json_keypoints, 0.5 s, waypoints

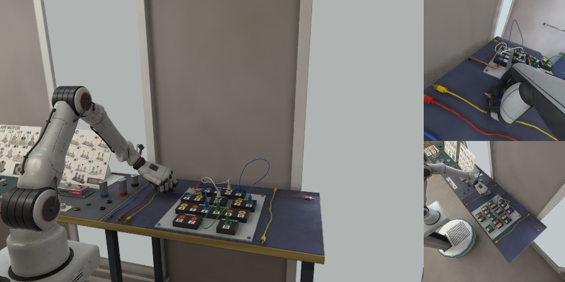R 717 -92 856, 32 -5 -95, 2 -100 5, 0, tips 25 52 155, 26 78 157, 9 62 90, -14 59 80, -31 59 73. Base. Camera -541 -717 1477, 92 28 -26, 29 -96 -2
{"arm": {"points": [678.1, -86.8, 969.0, 716.6, -82.4, 855.0, 716.9, -102.3, 856.1], "thumb": [24.9, 52.2, 154.7], "index": [26.1, 78.0, 156.6], "middle": [9.4, 62.5, 90.1], "ring": [-13.9, 58.6, 80.4], "little": [-30.9, 58.9, 72.9]}, "base": [0.0, 0.0, 0.000]}

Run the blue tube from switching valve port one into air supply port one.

{"arm": {"points": [703.5, -106.5, 1057.3, 716.4, -111.6, 937.7, 720.0, -131.1, 940.5], "thumb": [25.8, 61.5, 150.3], "index": [28.1, 67.9, 151.3], "middle": [9.4, 65.0, 86.7], "ring": [-14.6, 62.1, 77.4], "little": [-31.0, 60.1, 69.9]}, "base": [0.2, -0.2, 0.000]}
